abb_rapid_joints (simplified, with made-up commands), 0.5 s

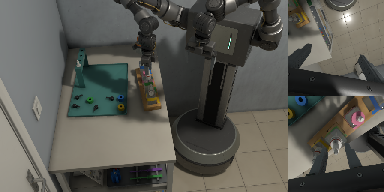R joints -43 140 45 138 -58 15 79, 382 -293 191, 0 0 -100, -99 -17 0, 40. L joints 158 -5 -137 94 -27 64 -162, 458 22 410, 0 0 -100, 0 100 0, 110. Torso joints 754. Base. Camera 1518 348 1289, -61 -36 -71, -48 88 -4
T_ROB_R: MoveAbsJ [-43.3,139.8,45.4,138.3,-57.8,14.9,79.1], v10, fine, tool0;
T_ROB_R: g_MoveTo 39.7;
T_ROB_L: MoveAbsJ [157.6,-5.1,-136.7,93.9,-27.0,63.7,-162.2], v10, fine, tool0;
T_ROB_L: g_MoveTo 110.0;
Set_torso [754.0];
Set_base [0.0,0.0,0.0];

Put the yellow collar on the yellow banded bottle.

T_ROB_R: MoveAbsJ [-28.1,139.9,49.3,132.8,-63.1,35.2,74.9], v300, fine, tool0;
Set_base [-0.2,0.0,0.0];
